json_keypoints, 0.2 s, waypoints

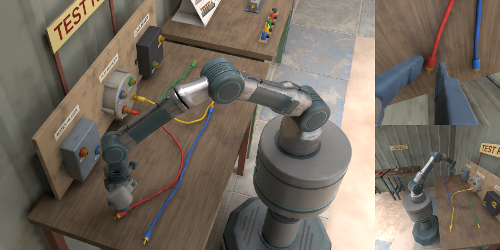R 524 489 55, -9 18 -98, -84 52 17, 29. Base. Camera 58 1132 1259, 24 -64 -73, -94 -34 0
{"arm": {"points": [535.7, 467.8, 172.3, 545.1, 476.1, 50.4, 503.7, 501.7, 59.0]}, "base": [0.0, 0.0, 0.000]}

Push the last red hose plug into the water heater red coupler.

{"arm": {"points": [536.2, 466.8, 172.8, 545.7, 475.5, 51.0, 504.3, 501.2, 59.6]}}
